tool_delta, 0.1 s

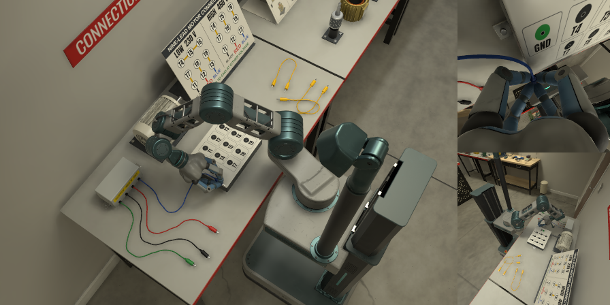R -104 1459 636, 69 71 -16, 72 -70 -3, 11, tips 0 -19 156, 19 0 155, 0 11 152, -11 0 152. Base. Camera 1539, -4 89 46, 100 5 0

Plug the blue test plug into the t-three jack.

R513508488521503517489t500507497i490500495m500498499r502500499 B500500500
